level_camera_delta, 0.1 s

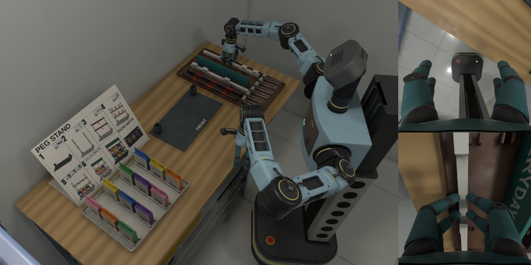R 168 1203 1489, 0 100 0, -59 0 -81, 9, tips 19 -15 129, 19 10 130, -19 10 130, -19 -15 130. L 160 1041 760, -5 100 6, 9 -5 99, 112, tips 19 66 131, 19 -66 131, -19 -66 131, -19 66 131. Base. Camera 2015, 0 77 63, 100 0 0

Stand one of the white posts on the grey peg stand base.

R500472500500500500491t500529483i500459465m500459465r500543467 L500500500 B500500500
